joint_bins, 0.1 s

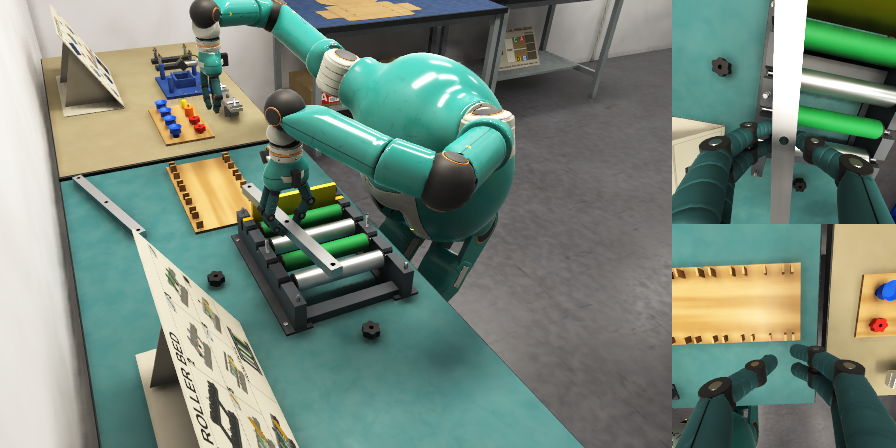R joints 125 123 -81 120 -69 100 -49, 341 -443 185, 0 0 -100, -25 -97 0, 13, tips 0 -16 145, 12 15 147, -12 15 147. L joints 116 54 -65 99 -79 100 -114, 494 87 152, 1 -1 -100, -99 12 -1, 17, tips 0 18 144, 12 -17 146, -12 -17 146. Torso joints 388. Base. Camera 1018 825 765, -55 -62 -56, -76 65 2

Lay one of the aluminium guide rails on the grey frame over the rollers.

128 128 128 128 128 128 128 27 128 128 128 128 128 128 128 128 128 128 124 128 129 127 128 124 6 128 128 128 128 128 128 128 128 128 128 128 128 128
